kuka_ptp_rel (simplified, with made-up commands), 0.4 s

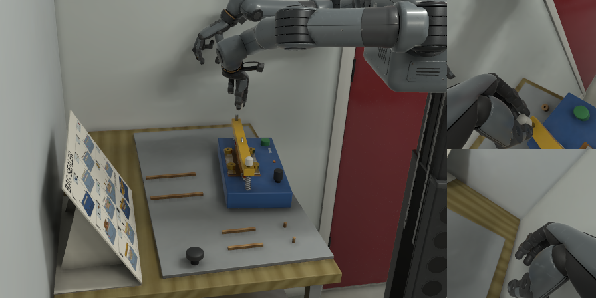R joints 4 70 -7 115 52 -63 31, 560 -402 282, 0 0 -100, 100 -1 0, 34, tips 16 22 124, 26 72 125, 6 72 125, -13 40 67. L joints 89 14 -94 79 114 -37 -34, 466 -216 197, -1 2 -100, 23 97 1, 11, tips 17 -32 123, 25 -59 125, 6 -59 124, -14 -43 56. Torso joints 851. Base. Camera 591 1430 840, -4 -90 -44, -100 3 3

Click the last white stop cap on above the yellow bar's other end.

R: PTP_REL {A1 -0.04, A2 -0.08, A3 -0.08, A4 -0.13, A5 -0.06, A6 0.14, A7 -0.08}
R: GRIP(34.2)
L: PTP_REL {A1 -0.93, A2 -3.89, A3 -0.03, A4 -4.94, A5 -0.31, A6 0.03, A7 -0.51}
L: GRIP(0.0)
SET_torso({t1 1.0})
